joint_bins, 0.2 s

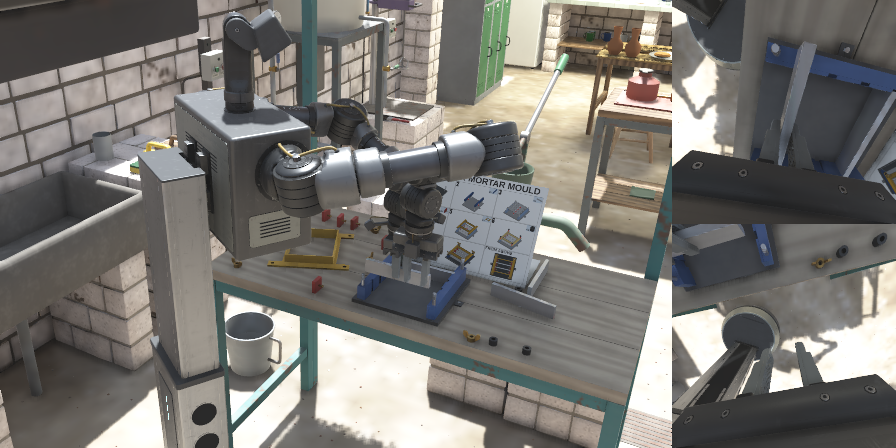R joints 103 27 -121 129 -63 -6 -25, 402 -201 1072, 0 0 -100, 53 -85 0, 32. L joints 83 -3 -113 79 -67 -3 114, 494 5 963, 0 0 -100, 85 53 0, 12. Torso joints 917. Base. Camera -505 -1402 1933, 45 78 -43, 87 -49 1

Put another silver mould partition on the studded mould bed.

128 128 128 128 128 128 128 74 123 121 125 110 132 131 119 0 128 128 128 128
